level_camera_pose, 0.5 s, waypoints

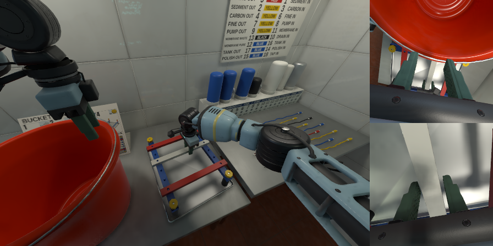R 19 520 407, 0 100 0, -45 0 89, 36. L -231 209 228, 0 100 0, -43 0 90, 40. Base. Head 0 40. Camera 614, 0 64 77, 100 0 0
R505630352500600500455500589036 L442552307500600500457500590040 B500500500 E500500

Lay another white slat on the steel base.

R509614354500600500443500582048
